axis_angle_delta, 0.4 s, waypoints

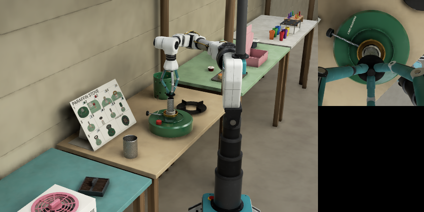R 351 -200 236, 0 0 -100, -97 26 0, 10, tips 0 -12 199, 11 6 199, -10 6 199. Base. Camera 224 2325 1288, 7 -91 -41, -100 -7 -1

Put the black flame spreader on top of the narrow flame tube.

position: 0.0 -0.1 -1.3; gripper: 0.0; thumb: 0.0 1.0 -0.3; index: -1.5 -0.8 -0.6; middle: 1.4 -0.8 -0.6
base: 0.0 0.0 0.0
